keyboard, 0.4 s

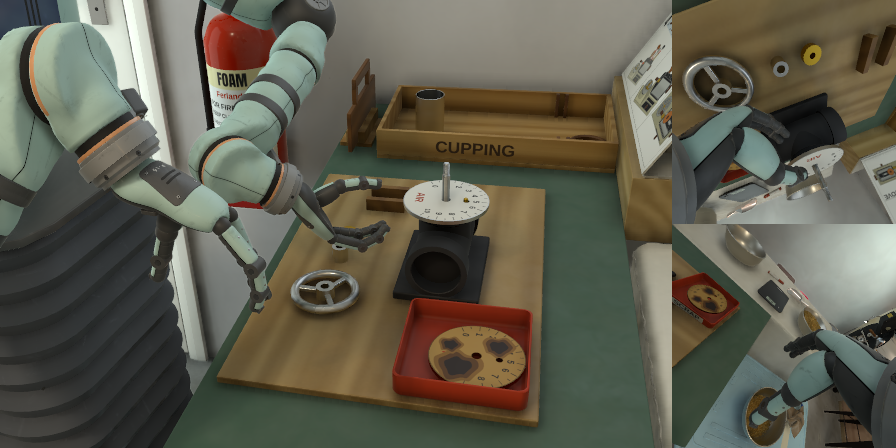R -125 363 526, 0 100 0, 93 0 -38, 81, tips 13 -10 103, 18 89 104, 3 90 105. L 29 482 855, 97 -6 23, -10 -98 15, 46, tips 12 -10 104, 17 -68 106, 4 -69 105. Base. Camera 599, -2 51 86, 100 5 0

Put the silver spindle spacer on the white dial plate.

L> a19 r3 w5 k22 q20 j2
